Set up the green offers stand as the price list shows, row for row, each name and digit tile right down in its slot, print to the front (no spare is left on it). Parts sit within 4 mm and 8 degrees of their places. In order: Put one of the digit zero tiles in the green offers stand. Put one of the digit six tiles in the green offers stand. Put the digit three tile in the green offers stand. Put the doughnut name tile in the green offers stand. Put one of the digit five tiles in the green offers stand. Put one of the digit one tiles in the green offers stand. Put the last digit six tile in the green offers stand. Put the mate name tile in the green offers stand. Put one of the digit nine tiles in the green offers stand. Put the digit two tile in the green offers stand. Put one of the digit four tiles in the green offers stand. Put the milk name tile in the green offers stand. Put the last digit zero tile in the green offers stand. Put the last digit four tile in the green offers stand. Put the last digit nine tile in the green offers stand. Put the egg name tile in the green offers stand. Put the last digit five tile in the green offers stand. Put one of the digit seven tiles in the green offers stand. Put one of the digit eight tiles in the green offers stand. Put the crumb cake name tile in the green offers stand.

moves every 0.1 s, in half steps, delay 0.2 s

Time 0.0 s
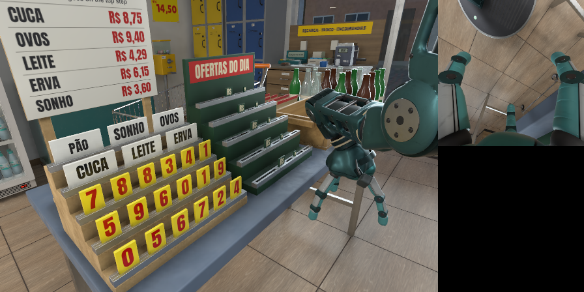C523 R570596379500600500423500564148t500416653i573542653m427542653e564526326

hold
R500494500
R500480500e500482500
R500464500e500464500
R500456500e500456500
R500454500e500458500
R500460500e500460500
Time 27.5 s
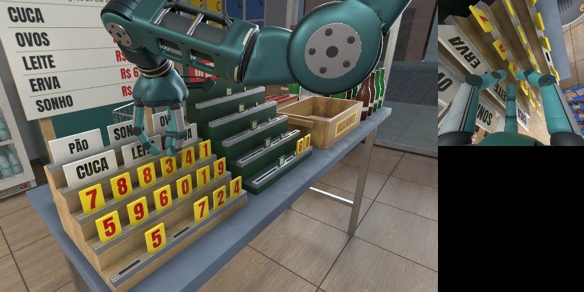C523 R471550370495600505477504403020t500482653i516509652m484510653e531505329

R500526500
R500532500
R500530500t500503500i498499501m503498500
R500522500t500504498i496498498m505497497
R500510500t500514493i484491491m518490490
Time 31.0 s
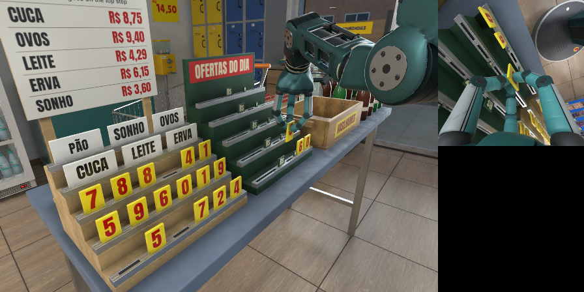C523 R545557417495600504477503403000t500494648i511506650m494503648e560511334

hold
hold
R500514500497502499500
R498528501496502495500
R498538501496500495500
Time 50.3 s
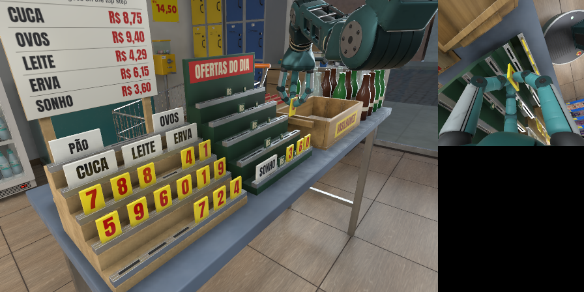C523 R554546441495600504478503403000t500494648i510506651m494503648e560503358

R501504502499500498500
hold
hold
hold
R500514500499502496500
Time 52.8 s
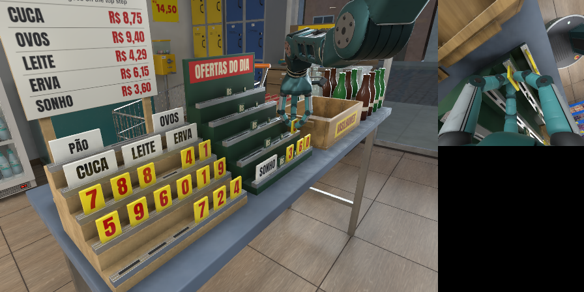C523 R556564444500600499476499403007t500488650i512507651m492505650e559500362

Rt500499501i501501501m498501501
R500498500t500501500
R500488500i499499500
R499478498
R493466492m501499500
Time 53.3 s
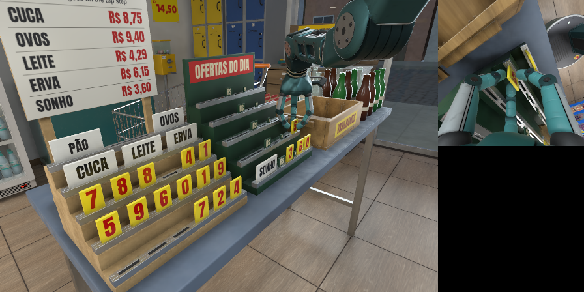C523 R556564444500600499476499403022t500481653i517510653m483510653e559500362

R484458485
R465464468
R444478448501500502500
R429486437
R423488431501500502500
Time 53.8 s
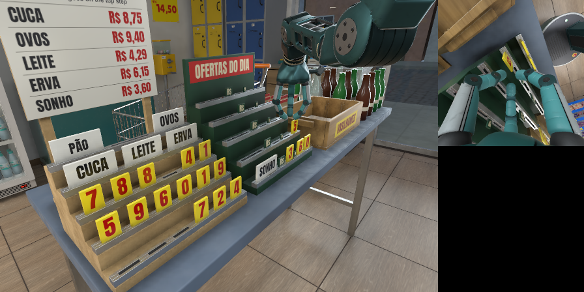C523 R550555439500600500476500403021t500481653i516509652m484509653e558502358

R422490429501500502500
R424490428501500502500
R422490429501498504500
R422492429501498504500
R423492431501500504500
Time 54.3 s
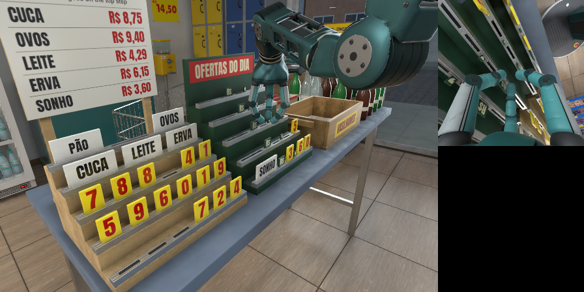C523 R529551419498600502477501403021t500481653i516509652m484509653e553508344

R422490429501500504500
R422490429
R423492431501500502500
R423494437501500502500
R426498445
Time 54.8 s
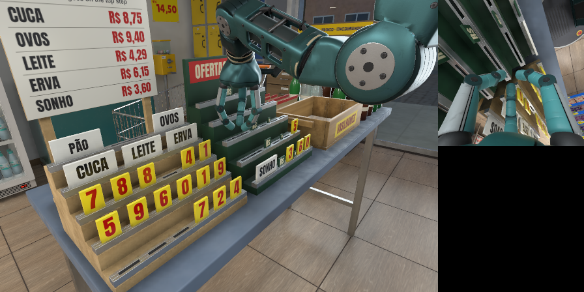C523 R508549399496600504477503403021t500481653i516509652m484509653e550510334

R433502463
R445508480
R464510496
R481510505
hold
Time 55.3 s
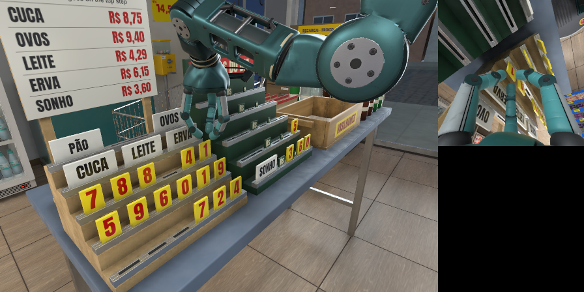C523 R490549388495600505477503403021t500481653i516509652m484509653e542509332

R499502503501498502500
hold
hold
R500512500
R500526500
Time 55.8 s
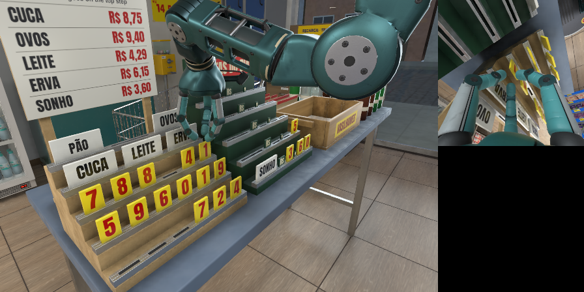C523 R488550389494600505478503403021t500481653i516509652m484509653e541508333

R502532499
R502530499t500503500i498499500m503498500
R500520500t500504498i496498498m505497497
R500510500t500514494i484491491m517490490
R500504500t500501500i499499500m502499500
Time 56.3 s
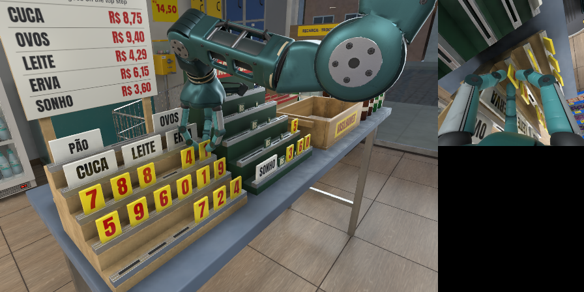C523 R489557389495600504478503403018t500483653i515509652m485508653e542509332

Rt500508497i490494495m510494495
Rt500513493i480489487m518490488
Rt500523484i470482474m529483474
Rt500523483i467481470m530483471
R498496501t500523484i466480470m530483472
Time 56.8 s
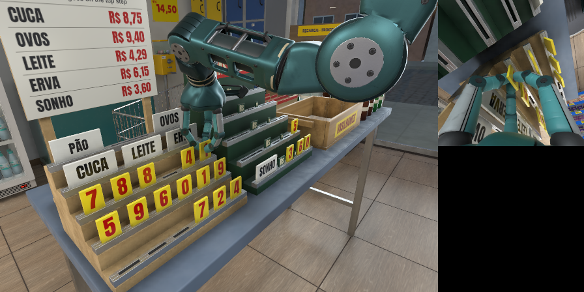C523 R489558389495600505478503403002t500492649i511506650m494504649e542509332

R498486501
R500472500
R501454502m530483472
R512448510
R531454525
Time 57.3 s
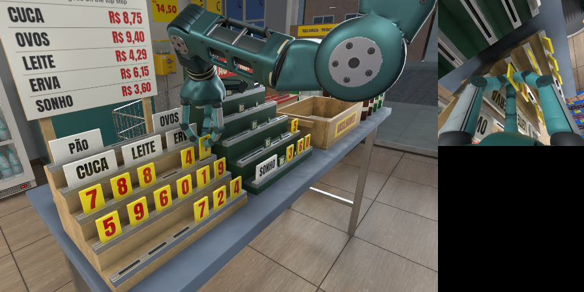C523 R489554389494600505478503403000t500494648i511506650m495503648e542509333

R551466539
R568478551
R577488559
R578494560
R577496559
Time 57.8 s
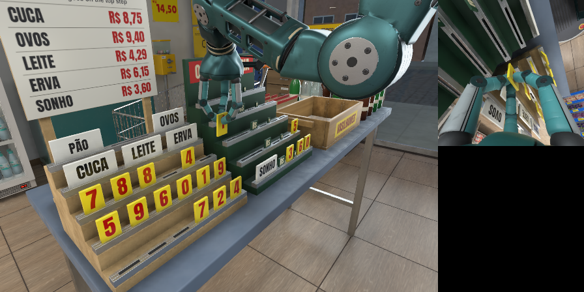C523 R501544399494600505478503403000t500494648i511506650m495503648e545509335

R577498559499502498500
R577498559
R578496560
R578496560
R578498560
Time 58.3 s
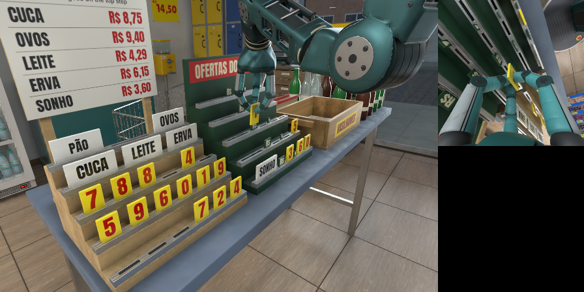C523 R523543416495600504477502403000t500494648i511506650m495503648e551508341

R575500557
R567504554
R557512543
R544518533
R527520520
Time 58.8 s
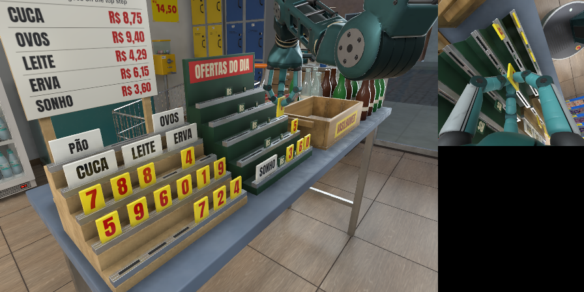C523 R543543432495600504477502403000t500494648i511506650m495503648e556506350

R512518508
R503512503
R500506500
hold
hold
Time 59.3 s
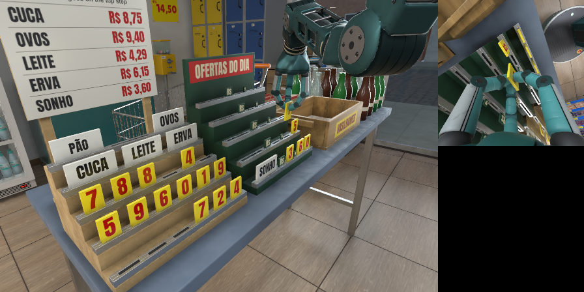C523 R548548436495600504477503403000t500494648i511506650m495503648e558505353

hold
R500512500499500496500
R498526501496500495500
R498538501497500497500
R500544500497500497500
R499538498
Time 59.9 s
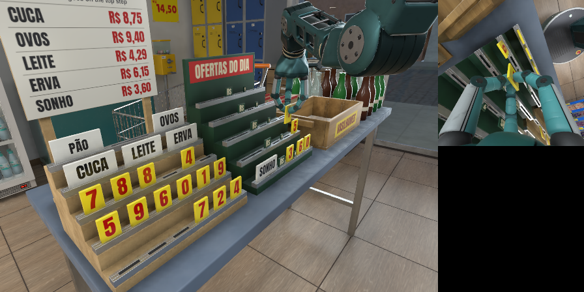C523 R548551436497600503477502403000t500494648i511506650m495503648e558505353

R500528500
R502520499
R502514499
R500512500
R500510500
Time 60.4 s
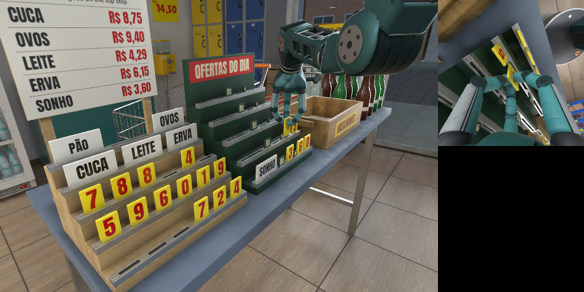C523 R548560436498600501477501403000t500494648i511506650m495503648e558505353

hold
R500502500
hold
hold
R499504498
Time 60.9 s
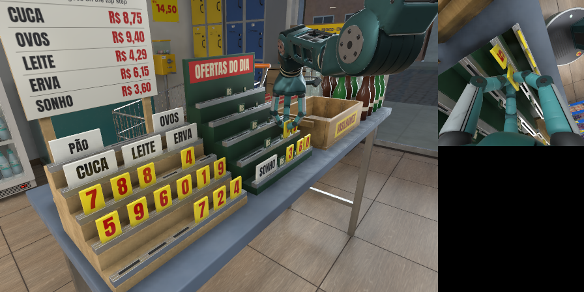C523 R548562436498600501477501403000t500494648i511506650m495503648e558505353

R500510500t500521485
R500510500t500514490i474485480m522487482
Rt500500499i490494495m505497497
Rt500489504i504502502m491505503
Rt500489504i505503502m489506504
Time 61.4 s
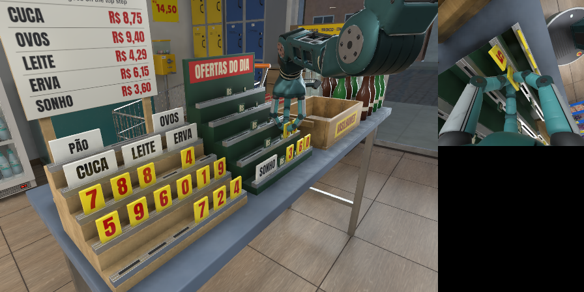C523 R548564436498600501477501403000t500493648i511506650m495503648e558505353

Rt500489504i506503502m488507504
Rt500495502
Rt500499501i501501501m498501501
R500498500t500501500
R500490500
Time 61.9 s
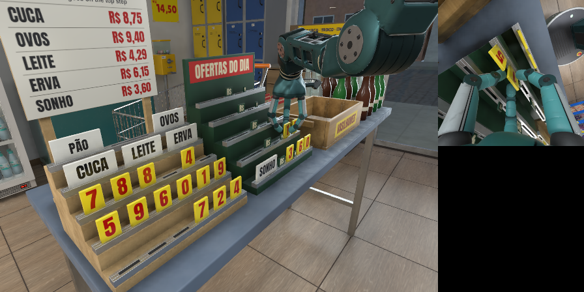C523 R548564436498600501477501403022t500481653i516509652m483510653e558505353

R499478498
R493466492
R483460483
R466468466m501500500
R447484445
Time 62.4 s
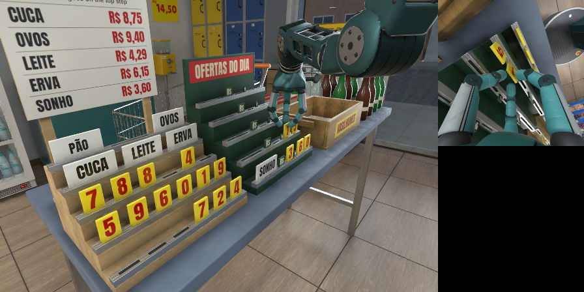C523 R547558434498600501477501403021t500482653i516509653m483510653e558505352

R434496431
R427498425
R426500421
R426500423501500502500
R426500423
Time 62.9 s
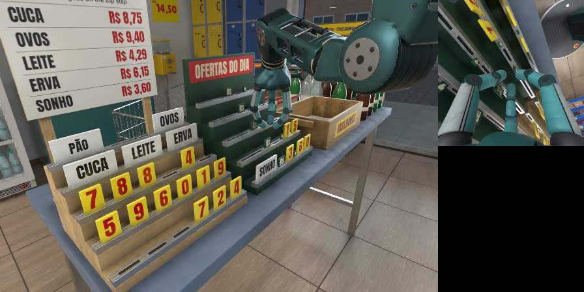C523 R531555417499600502477501403020t500482653i516509653m484509653e555509341

R426500423499500503500
R426502423501500502500
R426502423501500502500
R426500423
R426500423499500503500
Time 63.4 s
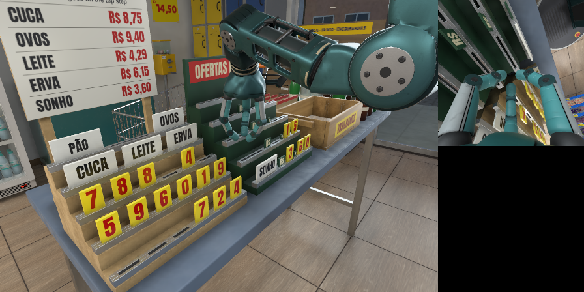C523 R510555396497600504477503403020t500482653i516509653m484509653e553511330

R426500423501500504500
R426500423
R426500423
R426502423498498501500
R428502427
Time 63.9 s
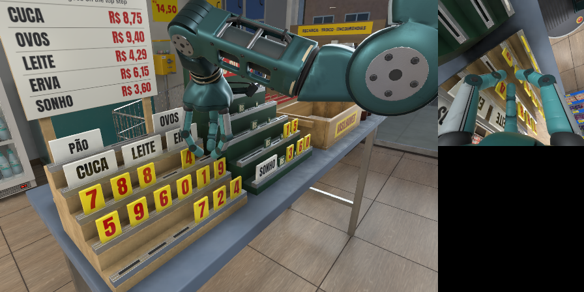C523 R490555374495600505477504403020t500482653i516509653m484509653e548511326

R434504433
R445508444
R459510458
R475512473
R489514487
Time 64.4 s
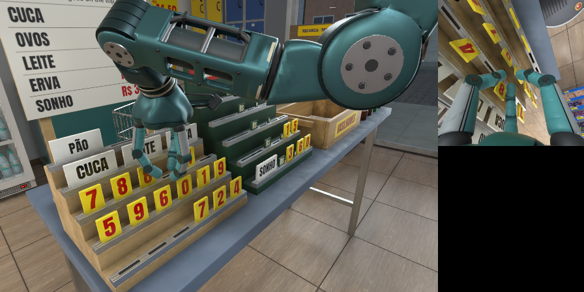C523 R473556356495600505477504403020t500482653i516509653m484509653e536508323

hold
R500502500
R500500500501500502500
hold
hold
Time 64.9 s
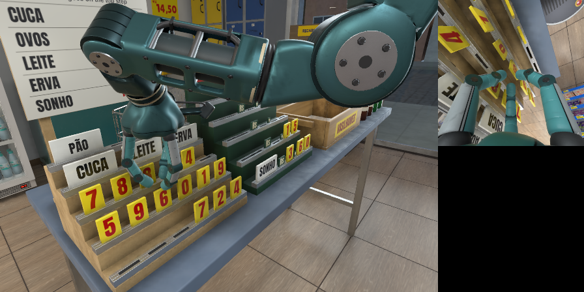C523 R470558353495600504477503403020t500482653i516509653m484509653e534507322

R500512500
R500526500
R500532500
R500530500t500503500i497498500m503498500
R500522500t500504498i495497497m505497497
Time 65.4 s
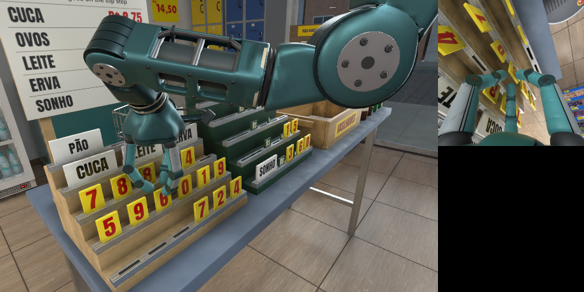C523 R470562353495600505477503403020t500482653i516509653m484509653e534507322

R500510500t500513494i483490491m517490491
R500502500t500503499i496498498m504498498
Rt500508496i488493494m511494494
Rt500516491i477487484m521488485
Rt500526482i466480469m532482471
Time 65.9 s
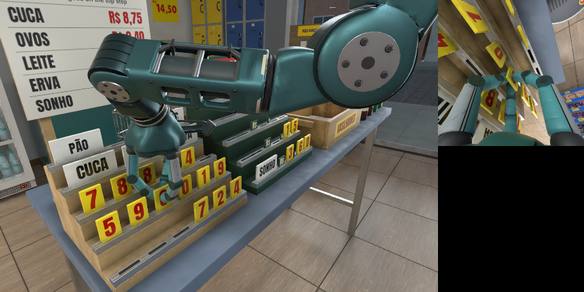C523 R470566353495600505477503403007t500489650i511507651m491505650e534507322

R500496500
R500486500i465480468
R498470501t500521485i465480468m529483473
R499450503
R505434507t500522485i465480469m529483472
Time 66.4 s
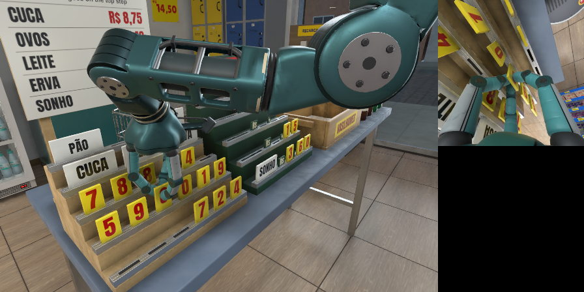C523 R470564353495600505477503403000t500494648i511506650m495503648e535508322

R516424515
R533432532
R551450551
R563470566
R568488573
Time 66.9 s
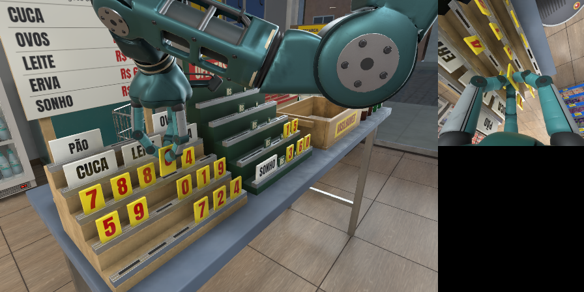C523 R475546358494600505477503403000t500494648i511506650m495503648e536508323

R570498574
R570500574
R570502574
R570502574501500497500
R570502574
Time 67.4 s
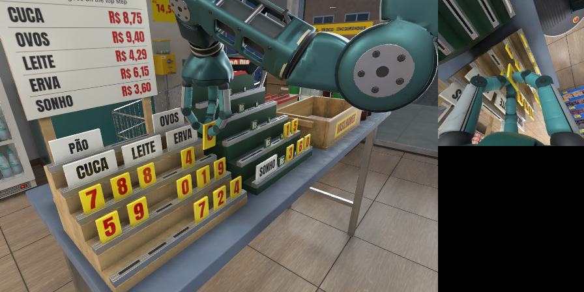C523 R494544378494600504477503403000t500494648i511506650m495503648e546510327

R570500574
R570500574
R570502574
R570502574
R570500574
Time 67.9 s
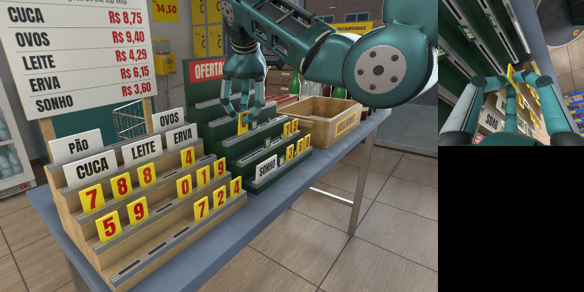C523 R513544399495600504478503403000t500494648i511506650m495503648e552511332

R567502571500502500500
R565504565
R556506558
R543510546
R530512529
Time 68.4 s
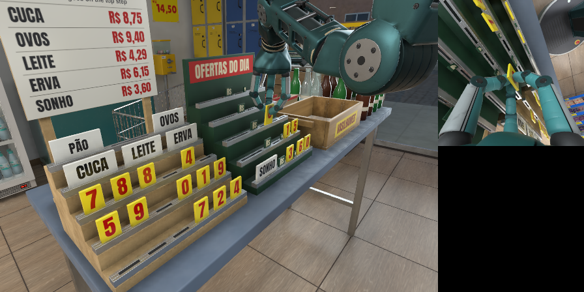C523 R532545419495600503477502403000t500494648i511506650m495503648e554509341

R516512515
R507510506
hold
hold
R500500500
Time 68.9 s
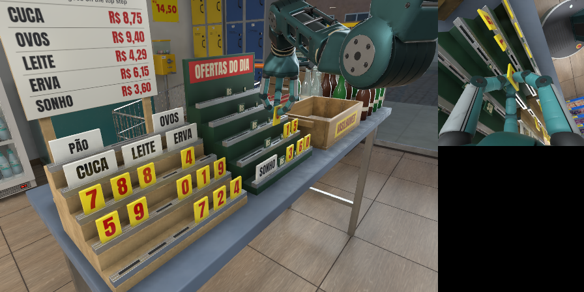C523 R538548425495600504477503403000t500494648i511506650m495503648e556508345

hold
R500508500499500498500
R497520499498500494500
R497532499497500493500
R498542501497502493500
R500542500
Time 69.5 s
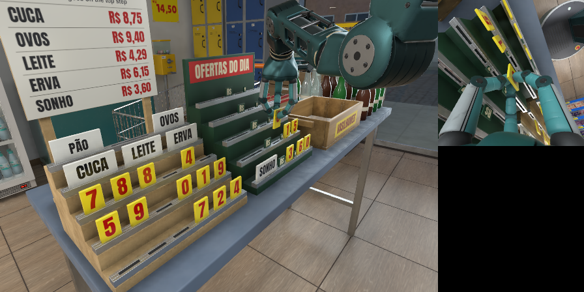C523 R538550424497600503477502403000t500494648i511506650m495503648e556508345

R500532500
R500524500
R500516500
R499512498
R499512498
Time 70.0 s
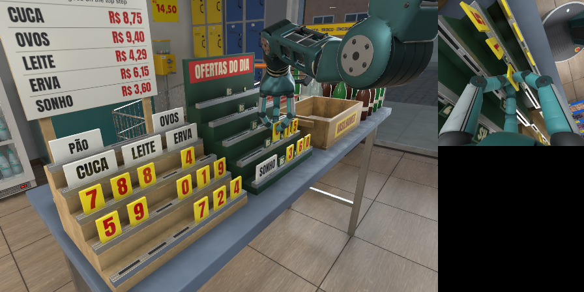C523 R538560425501600502476502403000t500494648i511506650m495503648e555508344

R500510500
hold
hold
hold
R500504500
R500510500t500521485m529483473
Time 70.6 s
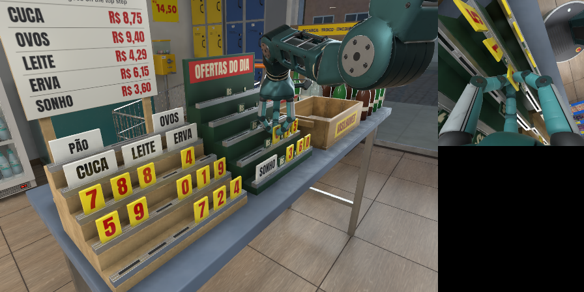C523 R538562425500600502476502403000t500494648i511506650m495503648e555508344

R500510500t500514490i473484479m521488482
Rt500500499i490494495m505497497
Rt500489504i504502501m491505503
Rt500488504i505503502m489506504
Rt500488504i506503501m488507504
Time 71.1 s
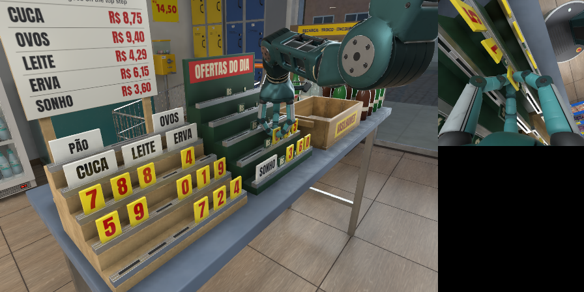C523 R538564425500600502476502403002t500492648i511506651m494504649e555508344

Rt500495502i504502501
Rt500499501i501501501m498501501
R500498500t500501500
R500490500m502499500
R499478498i499500500
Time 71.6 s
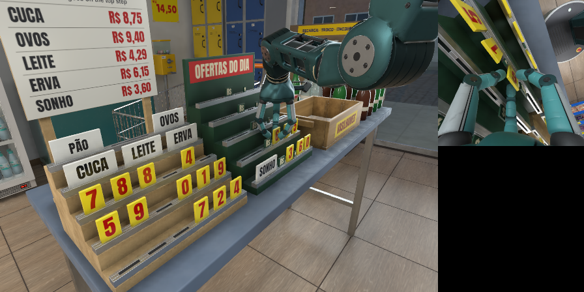C523 R538564425500600502476502403023t500481653i517510653m482510653e555508344

R497460499
R492446496
R471446485
R447452473
R427464463
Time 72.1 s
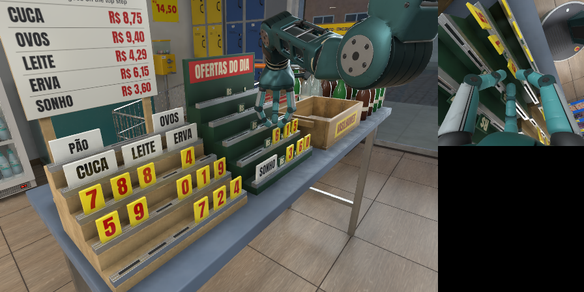C523 R536554424500600502476502403021t500481653i516509653m484509653e555508344

R416474457501498502500
R410480455501498504500
R410484453500500504500
R410484455500500504500
R410484455501500504500
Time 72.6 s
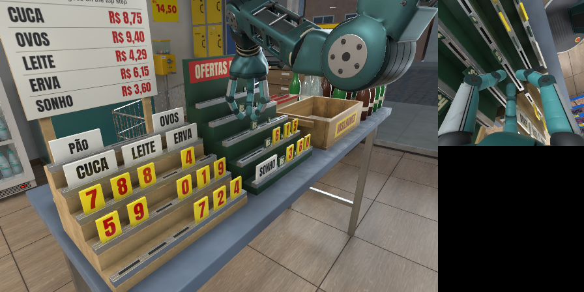C523 R514546412499600504477503403021t500481653i516509653m484509653e548508342

R410484455501498504500
R410484455501498504500
R416486457
R423490459499500503500
R436498466
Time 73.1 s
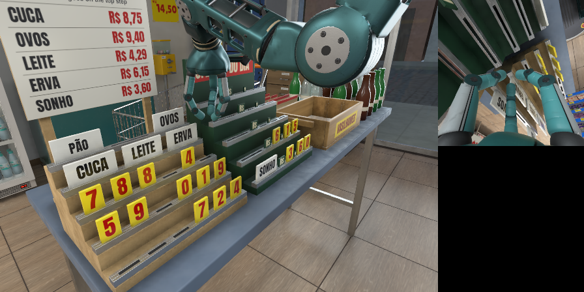C523 R490541400496600505478504403021t500481653i516509653m484509653e538506340

R450502476
R469508486
R485510493
hold
R500502500
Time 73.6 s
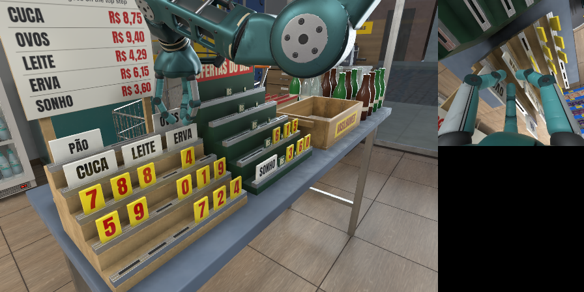C523 R476542392495600505477503403021t500481653i516509653m484509653e529502339

hold
hold
R500514500
R500526500
R502532499
R502530499t500503500i497498500m503498500
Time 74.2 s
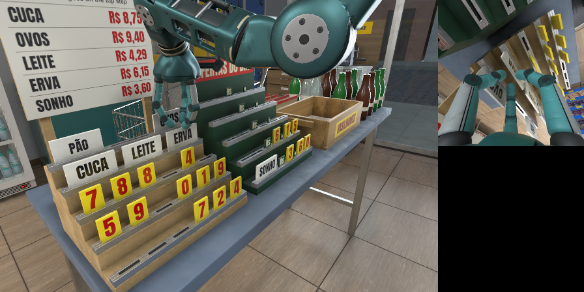C523 R476544392495600505477503403021t500481653i516509653m484509653e529502339

R500520500t500504499i495497498m505497498
R500510500t500514494i482490490m517490490
Rt500501499i498499499m501499499
Rt500508497i489494494m510494495
R498500501t500512494i480489487m517490489
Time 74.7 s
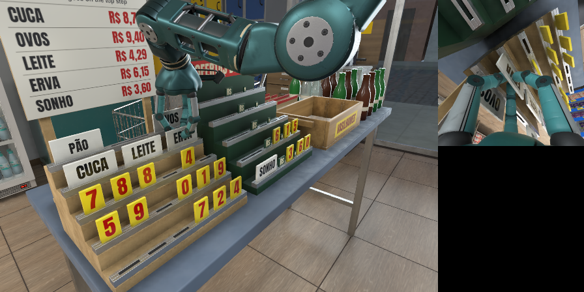C523 R476550392495600504477503403006t500489650i510506651m491505650e530503338

Rt500522486i469482474m528484476
R500498500t500523483i465480467m530483472
R500490500t500522484i463479465m530483472
R498480501t500521485i463479466m529484473
R501464502t500521486m529484473
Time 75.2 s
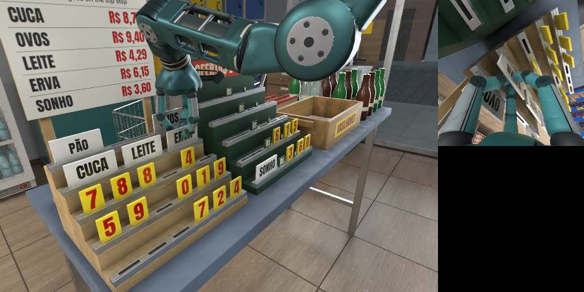C523 R476550392495600504477503403000t500493648i510506650m494503648e530503338

R505450502m530484474
R526456507t500522484i465480468m530483472
R550470513
R575490517
R589504522
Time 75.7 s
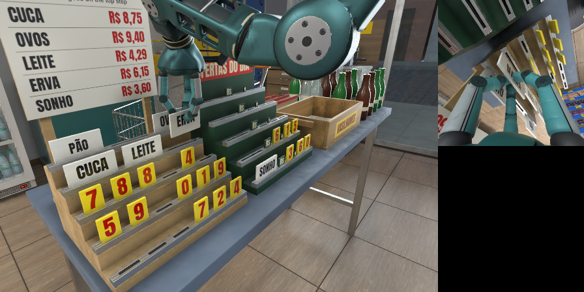C523 R480540393495600505477503403000t500494648i511506650m495503648e530503339

R595512524499500498500
R595516524
R589520522
R579522522
R564522517
